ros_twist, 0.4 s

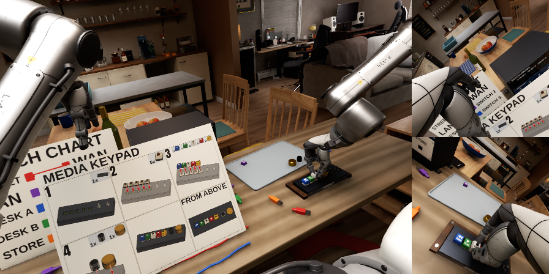R 482 -125 54, 0 0 -100, 100 3 0, 3, tips 16 36 134, 17 63 135, 7 48 68, -11 46 61. L 534 454 333, 0 0 -100, -100 0 0, 104, tips 9 10 133, 25 -112 135, 7 -113 135, -11 -113 131. Base. Camera -8 359 516, 86 -26 -43, -34 -93 -13

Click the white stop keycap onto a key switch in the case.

right_twist: {linear: {x: 0.001, y: 0.001, z: -0.020}, angular: {x: 0.00, y: 0.00, z: 0.00}}
right_gripper: {position: 0.000}
right_thumb: {thumb_x: 0.000, thumb_y: 0.000, thumb_z: 0.000}
right_index: {index_x: 0.000, index_y: 0.000, index_z: 0.000}
right_middle: {middle_x: 0.000, middle_y: 0.000, middle_z: 0.000}
right_ring: {ring_x: 0.000, ring_y: 0.000, ring_z: 0.000}
left_twist: {linear: {x: 0.000, y: 0.000, z: 0.000}, angular: {x: 0.00, y: 0.00, z: 0.00}}
left_gripper: {position: 0.104}
left_thumb: {thumb_x: 0.000, thumb_y: 0.000, thumb_z: 0.000}
left_index: {index_x: 0.000, index_y: 0.000, index_z: 0.000}
left_middle: {middle_x: 0.000, middle_y: 0.000, middle_z: 0.000}
left_ring: {ring_x: 0.000, ring_y: 0.000, ring_z: 0.000}
cmd_vel: {linear: {x: 0.000, y: 0.000}, angular: {z: 0.000}}
